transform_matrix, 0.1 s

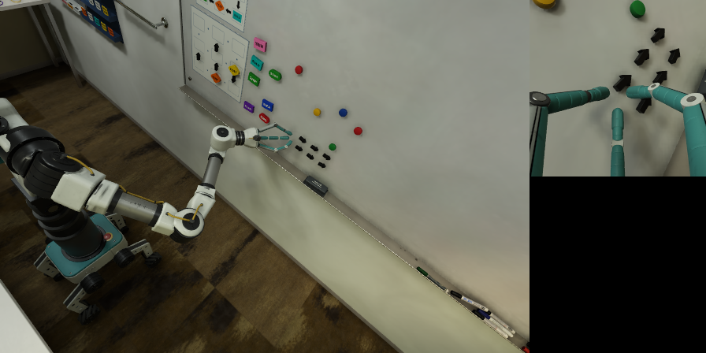R 799 -517 1036, 81 -59 -7, -22 -19 -96, 24, tips 0 -18 199, 16 10 200, -16 9 200. Base. Camera 22 -830 1819, 55 26 -79, 63 -76 19
matrix: -0.546 -0.222 0.808 0.799 -0.788 -0.191 -0.585 -0.517 0.284 -0.956 -0.071 1.036; gripper: 0.024; thumb: 0.000 -0.018 0.199; index: 0.016 0.010 0.200; middle: -0.016 0.009 0.200
base: 0.000 0.000 0.000

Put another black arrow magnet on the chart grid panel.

matrix: -0.532 -0.301 0.791 0.803 -0.746 -0.275 -0.607 -0.542 0.401 -0.913 -0.078 1.032
